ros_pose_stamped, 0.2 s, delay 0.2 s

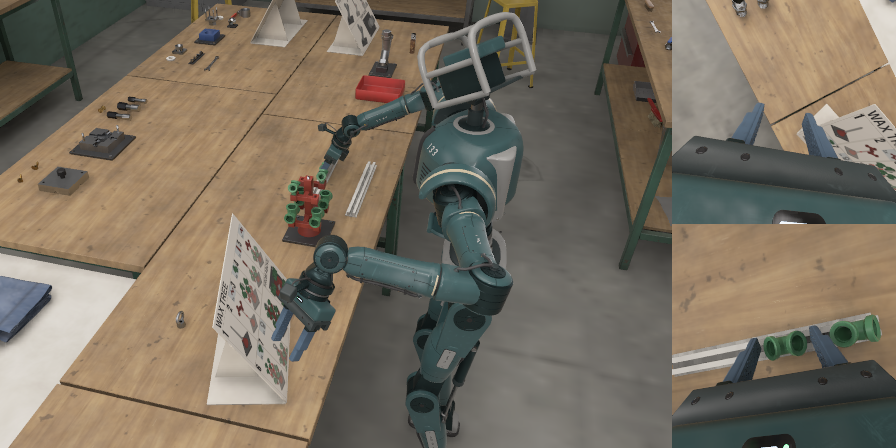R 520 -474 40, 47 -1 -88, -5 -100 -1, 69. L 342 644 335, 34 37 -86, 75 -66 1, 54. Base. Camera 79 1483 1283, 16 -79 -60, -98 -20 1
right_pose: {position: {x: 0.5201, y: -0.4741, z: 0.0400}, orientation: {x: 0.970, y: -0.025, z: 0.241, w: 0.001}}
right_gripper: {position: 0.0688}
left_pose: {position: {x: 0.3417, y: 0.6442, z: 0.3353}, orientation: {x: -0.880, y: -0.397, z: -0.239, w: 0.105}}
left_gripper: {position: 0.0543}
base: {forward: 0.0000, left: 0.0000, turn_left: 0.000}

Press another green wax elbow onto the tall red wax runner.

right_pose: {position: {x: 0.5201, y: -0.4741, z: 0.0401}, orientation: {x: 0.970, y: -0.025, z: 0.241, w: 0.001}}
right_gripper: {position: 0.0172}
left_pose: {position: {x: 0.3416, y: 0.6443, z: 0.3353}, orientation: {x: -0.880, y: -0.397, z: -0.239, w: 0.105}}
base: {forward: 0.0000, left: -0.0002, turn_left: 0.000}
